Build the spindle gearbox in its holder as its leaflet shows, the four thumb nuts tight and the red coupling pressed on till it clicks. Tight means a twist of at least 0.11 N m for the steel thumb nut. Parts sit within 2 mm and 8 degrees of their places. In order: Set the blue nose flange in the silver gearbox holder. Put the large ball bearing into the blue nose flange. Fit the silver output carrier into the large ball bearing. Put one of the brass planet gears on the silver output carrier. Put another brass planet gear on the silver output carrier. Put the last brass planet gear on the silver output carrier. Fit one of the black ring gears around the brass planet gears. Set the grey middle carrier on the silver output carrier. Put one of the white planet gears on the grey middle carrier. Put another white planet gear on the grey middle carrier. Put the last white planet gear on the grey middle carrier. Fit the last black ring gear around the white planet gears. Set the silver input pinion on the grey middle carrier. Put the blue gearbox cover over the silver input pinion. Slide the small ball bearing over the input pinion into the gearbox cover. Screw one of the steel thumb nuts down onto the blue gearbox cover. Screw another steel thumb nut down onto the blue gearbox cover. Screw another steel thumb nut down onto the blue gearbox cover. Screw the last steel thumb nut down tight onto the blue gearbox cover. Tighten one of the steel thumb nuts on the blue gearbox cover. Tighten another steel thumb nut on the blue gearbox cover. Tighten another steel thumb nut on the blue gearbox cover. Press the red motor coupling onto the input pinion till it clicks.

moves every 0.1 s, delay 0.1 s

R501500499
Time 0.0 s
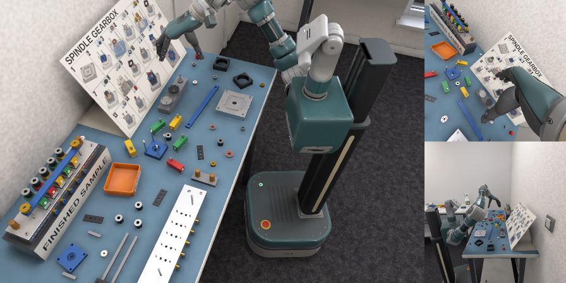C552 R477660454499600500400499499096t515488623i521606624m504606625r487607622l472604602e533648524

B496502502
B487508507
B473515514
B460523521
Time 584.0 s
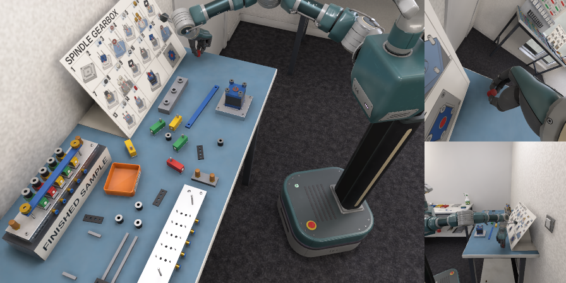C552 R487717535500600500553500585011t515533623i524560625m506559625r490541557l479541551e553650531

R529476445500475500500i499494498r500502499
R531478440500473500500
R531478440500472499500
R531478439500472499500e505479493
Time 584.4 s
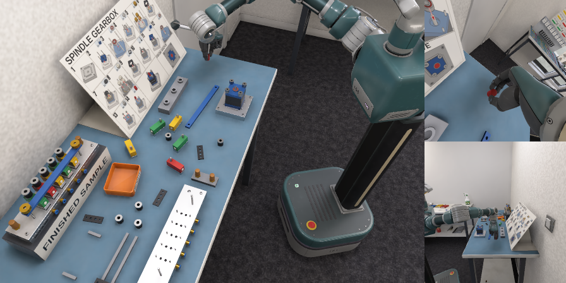C552 R497707515499600500523500597011t515533623i524560625m506559625r490543556l478542551e559640535

R531477440500472499500e504478489
R530477441499473500500e502480486
R528479443499474499500e500483485
R525482449499477499500e499485484
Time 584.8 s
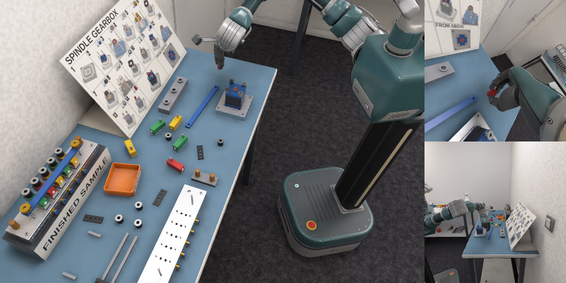C552 R509699491499600501485499599011t515533624i524560625m506559625r490543556l478542551e561632531

R522486456500479499500
R519493464500483500500
R515499472500487500500
R510505482499492500500
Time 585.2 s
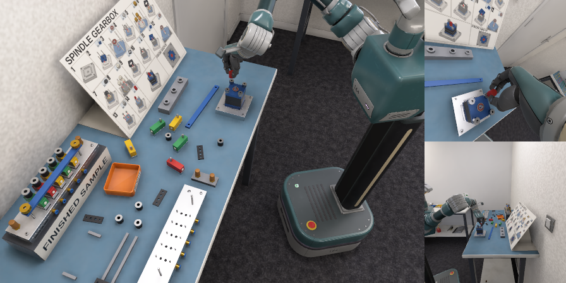C552 R518693473500600501457499590011t515533624i524560625m506559625r490543556l478542551e560626524

R505508491
R502506497
R501503499500500500500
hold
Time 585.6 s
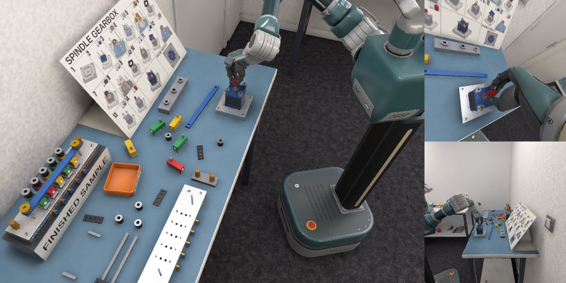C552 R520696468500600500450500587011t515533624i524560625m506559625r490543556l478542551e559627522

hold
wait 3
R502500497
R503501495501500501500
R503502495502500502500
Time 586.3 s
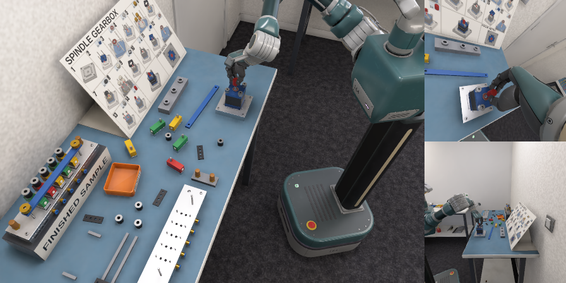C552 R520696468500600500450500587011t515533624i524560625m506559625r490543556l478542551e558627522

R503503496
R503504498
R502504499
hold
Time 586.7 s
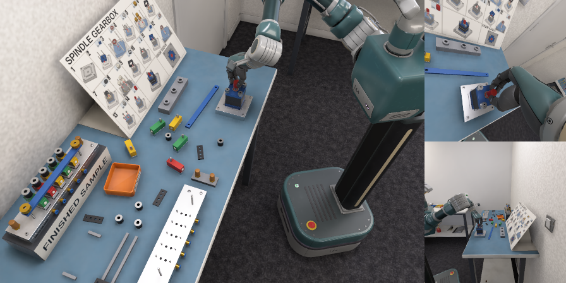C552 R521697467498600501450498587011t515533624i524560625m506559625r490543556l478542551e558627520

R501501499
hold
hold
hold
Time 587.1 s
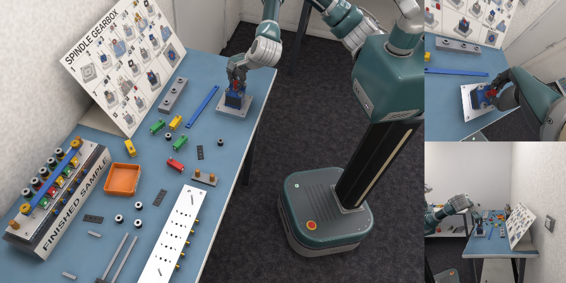C552 R521698467498600501450498587011t515533623i524560625m506559625r490543556l478542551e557627520

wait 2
R501502500t502517495i498491497m500492497r500500501
R501504500t503525491i497486495m500488495
R501506500t503525490i497486494
R501506499t503525490i497485494m499488494r500500499
R501507499m499488494
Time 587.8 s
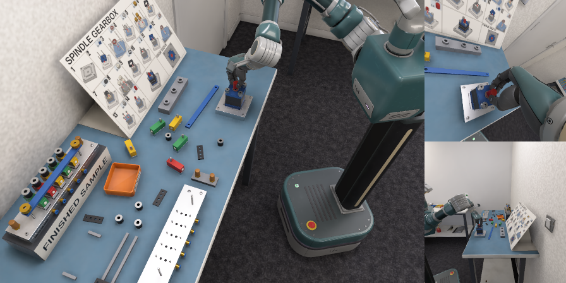C552 R521699467498600501450498587010t515534624i524559625m506558625r490543557l478542551e557628520

R501508499i497486495
R502510500
R502511500
R502512500t503523491i497486495m500489495
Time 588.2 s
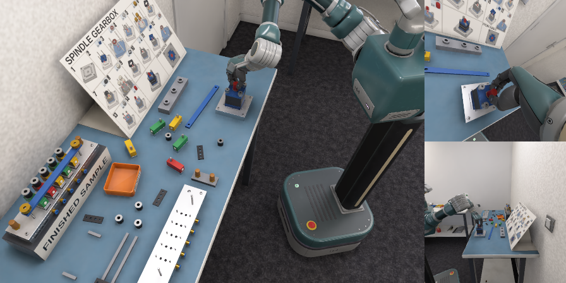C552 R521700467497600501450498587009t514534623i524559625m505558624r490543556l478542551e557628520

R501510500
Rt503522492i498487495m500490496
Ri498488496
hold
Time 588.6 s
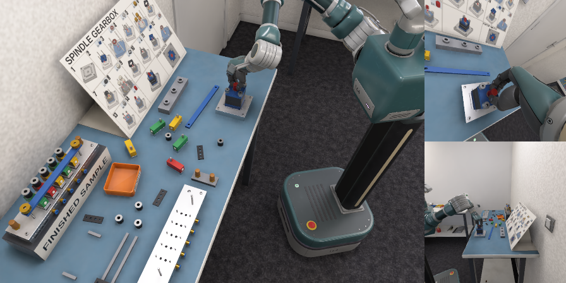C552 R521701467497600501450497587009t514534623i524559625m505558624r490543556l478542551e556629520

R502509500i498489496
Rt503521492
hold
hold
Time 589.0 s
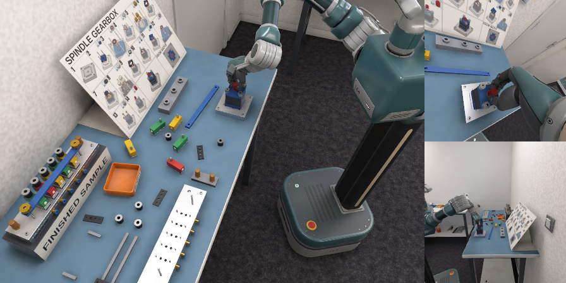C552 R521701467497600501450498587009t515535623i525559625m505558624r490543556l478542551e556629520

hold
Rt503522491
hold
hold
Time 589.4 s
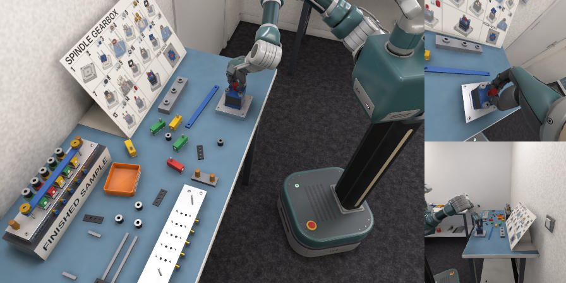C552 R521701467497600501450498587009t515535623i525559625m505558625r490543556l478542551e556629520

hold
Rt503523491i497487495m500489495
Rt503524491
hold
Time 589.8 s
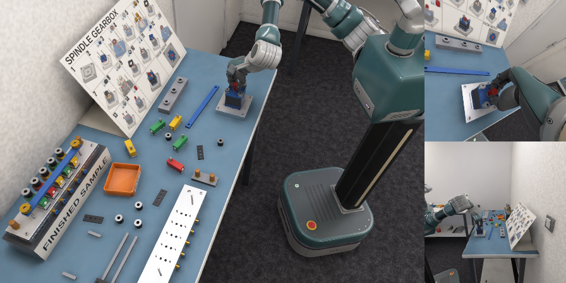C552 R521701467497600501450497587009t515535623i525559625m505558625r490543556l478542551e556629520

hold
R501504500t503523491
R501501500t503520492i497489496m500490495
R502501499t503519493i497490496m500491496
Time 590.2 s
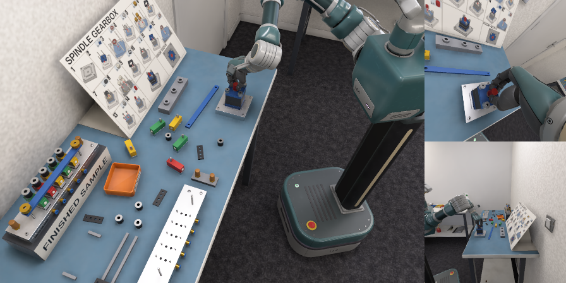C552 R521701467497600501450498587009t514535623i525559625m505558625r490543556l478542551e556629520

R502501499t503518494i497491497
Rt503517494m500492496
Rt502516495
Rt502515495
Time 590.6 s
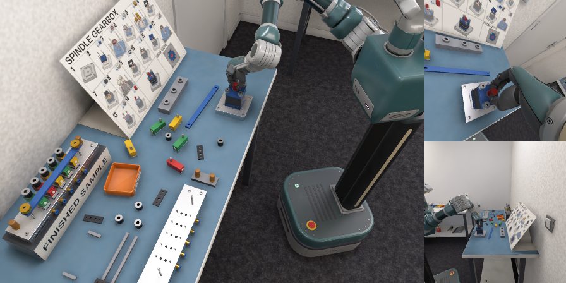C552 R521701467498600501450498587009t515535623i524560625m505558625r490543556l478542551e556629520

Rm501492497
Ri498491497m501493497
hold
hold
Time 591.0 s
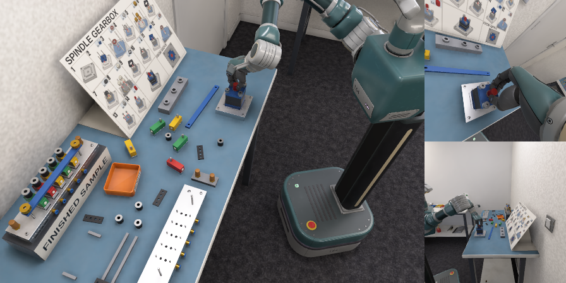C552 R521701467498600501450498587010t515535623i524560625m506559625r490543556l478542551e556629520

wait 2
Rt501512496i498493497m500494497
Rt500504499i499497499m500498499
Rt500499500i500501500m500501500
Rt500499500i500501500m500501500
Rt500499500i500502500m500502500
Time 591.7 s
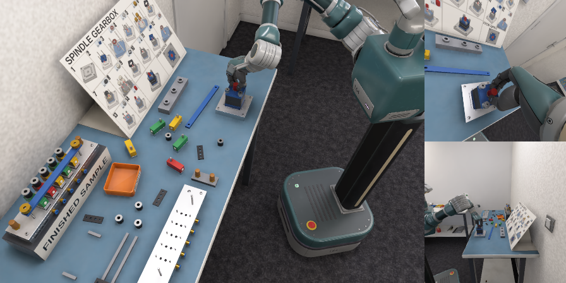C552 R521701467498600501450498587013t515533624i524562626m506560625r490543556l478542551e556629520

Rt500498500i500502500m500502500
Rt500497500i500503500m500504500
Rt500497500
Rm500503500r500500503l500500502
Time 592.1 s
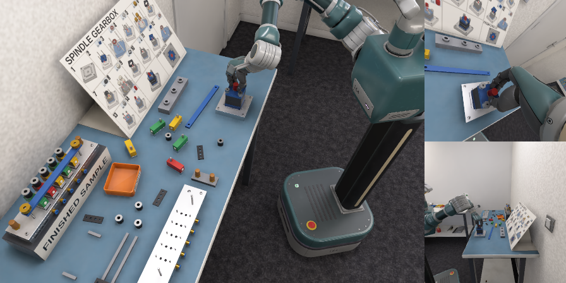C552 R521701467498600501450498587018t514531624i524565625m506563625r490543556l478542551e556629520

hold
R502498499m500502500
R502491499t501498501r500499501l500499501
R501483499e506491502
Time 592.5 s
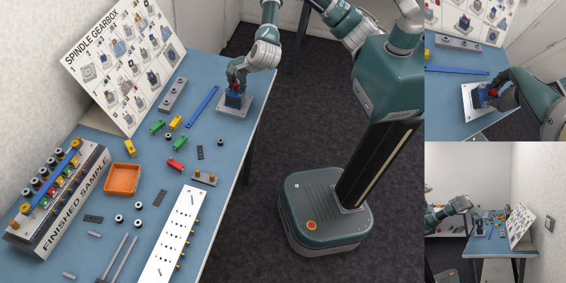C552 R521701467498600502450498587020t515530623i524565625m506565625r490543559l478542553e556629520

R502475499r500499502l500500502e509488503
R504471500t500497500i499502500m500502500l500500503e511486504
R509466501t500492500i499508500m500508500r499500503e517479504
R514461502499500499500t500487500i500513500m500513501r499500503l501498503e522474504
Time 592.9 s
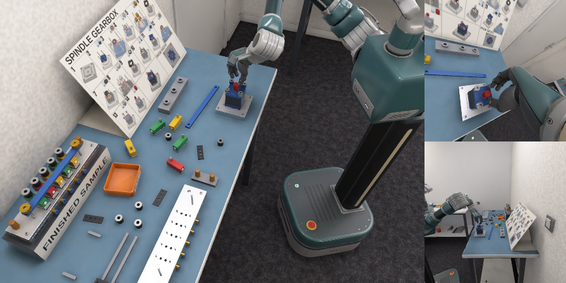C552 R522691467498600501450498587025t515527624i524567625m506567625r490542561l478541556e559625521

R516459502t500488500i500512500m500512500r500500502l501499503e523474505
R516462502m500507500r500500502l501499503e524475504
R513468502500500499500r500500502e521480502
R511474501e516487503
